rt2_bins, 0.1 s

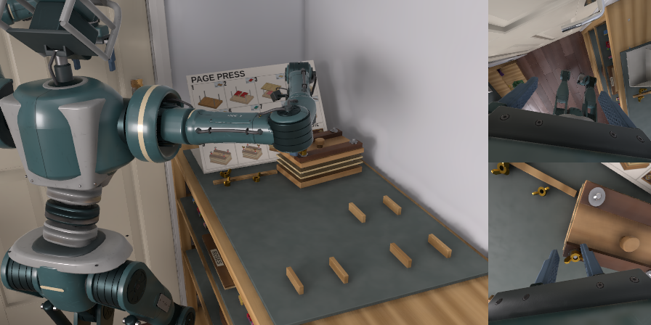R 313 -495 123, 0 0 -100, 95 -32 0, 40. L 389 150 310, 0 0 -100, 0 -100 0, 110. Base. Camera -982 -743 708, 86 27 -43, 28 -96 -4

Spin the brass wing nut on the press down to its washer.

0 124 122 128 128 128 128 162 128 128 128 128 128 128 0 128 128 128
